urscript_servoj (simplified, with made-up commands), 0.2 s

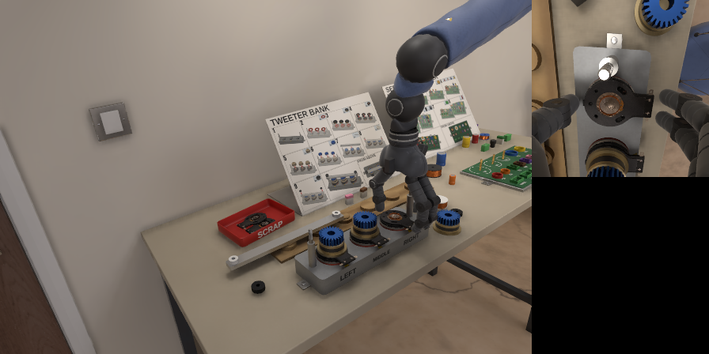R joints 121 29 -117 118 -68 19 7, 657 -95 932, -1 1 -100, -98 18 1, 97, tips 0 -63 177, 15 57 178, -15 57 178. Torso joints 581. Base. Camera 296 594 1382, 71 -58 -40, -66 -74 -11
servoj([2.1064, 0.5107, -2.0401, 2.0662, -1.1810, 0.3238, 0.1216])
rq_move(92)
set_thumb([0.000, -0.063, 0.177])
set_index([0.015, 0.057, 0.178])
set_middle([-0.015, 0.057, 0.178])
set_torso([0.581])
set_base([0.000, 0.000, 0.0000])

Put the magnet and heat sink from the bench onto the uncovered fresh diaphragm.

servoj([2.1470, 0.5500, -2.0253, 2.0939, -1.2087, 0.3591, 0.1105])
rq_move(86)
set_thumb([0.000, -0.062, 0.177])
set_index([0.015, 0.061, 0.178])
set_middle([-0.015, 0.061, 0.178])
set_base([0.000, 0.000, 0.0002])
